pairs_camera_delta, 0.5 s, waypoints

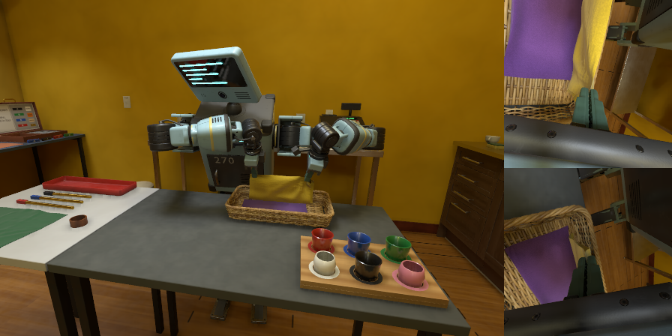R 11 24 1027, 7 74 67, 17 -67 72, 2. L 219 38 993, -14 71 69, 17 -67 72, 2. Base. Camera 435, 1 -96 -27

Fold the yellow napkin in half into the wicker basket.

R: position x=-14 y=+79 z=-44 rotation rx=-5.9 ry=-0.4 rz=+1.1 grip=-2 | L: position x=-13 y=+78 z=-45 rotation rx=-6.1 ry=-0.4 rz=+1.3 grip=-2 | base forward=+0 left=+0 turn_left=+0.0
